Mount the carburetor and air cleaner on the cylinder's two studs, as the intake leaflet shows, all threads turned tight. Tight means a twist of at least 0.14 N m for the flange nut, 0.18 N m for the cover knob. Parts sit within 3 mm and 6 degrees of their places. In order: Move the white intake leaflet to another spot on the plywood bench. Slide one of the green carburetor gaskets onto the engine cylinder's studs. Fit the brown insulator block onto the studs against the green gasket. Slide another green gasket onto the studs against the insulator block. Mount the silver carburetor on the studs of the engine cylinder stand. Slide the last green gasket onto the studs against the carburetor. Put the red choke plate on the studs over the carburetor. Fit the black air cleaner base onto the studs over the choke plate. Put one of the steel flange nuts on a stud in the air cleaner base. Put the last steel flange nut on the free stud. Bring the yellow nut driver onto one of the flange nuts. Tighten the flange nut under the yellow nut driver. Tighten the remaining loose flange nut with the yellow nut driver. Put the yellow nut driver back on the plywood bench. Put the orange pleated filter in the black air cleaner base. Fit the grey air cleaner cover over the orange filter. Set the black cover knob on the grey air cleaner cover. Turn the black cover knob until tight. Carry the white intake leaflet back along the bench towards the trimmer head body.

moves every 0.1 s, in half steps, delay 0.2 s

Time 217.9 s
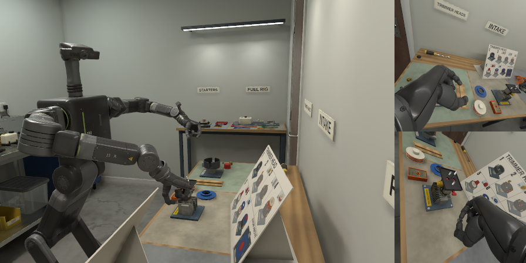C511 R486606475500600500586500551002t518534606i519558608m506544565r490542557l478542552e397535435 L497580606494558419400500507019t515477625i515430625m507457574r491460566l479461559e412544692

R538434568500518500500
R525468566500514500500
R510496556499508498500
R499510532
hold
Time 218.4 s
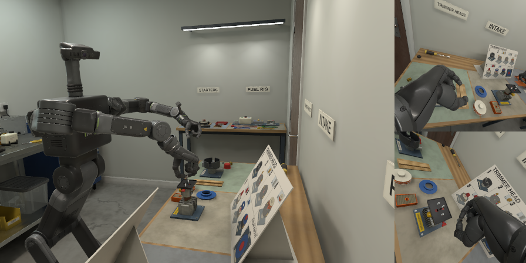C511 R494594490500600499592500540002t518534606i519558608m506544565r490542557l478542552e406526442 L498580606494558418400500507019t515477625i515430625m507457574r491460566l479461559e412544692

R497498499502500499500
R496498497
hold
R494502506
R491510516
